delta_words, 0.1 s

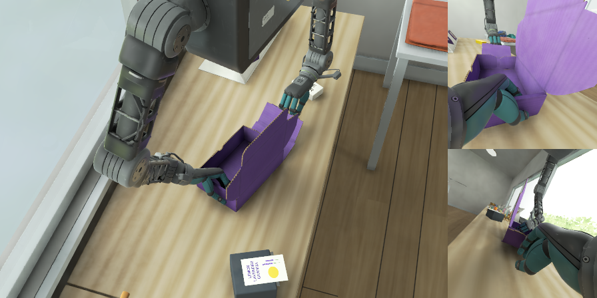R 195 1410 1247, -21 82 -53, -61 -53 -59, 13, tips 15 33 124, 21 61 125, 4 60 125, -12 61 122. L -28 1424 940, 51 73 -45, -67 0 -74, 5, tips 14 -35 124, 21 -54 125, 4 -55 124, -12 -55 120. Base. Camera 1455, -2 78 62, 100 2 0

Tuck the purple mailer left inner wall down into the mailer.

R left 11 up 20 near 14 open 1t500500500i500500500m499501500r500500500 L left 2 down 6 near 5 tipnear 3 tipright 3 close 5t503481492i499510496m500501499r500499501
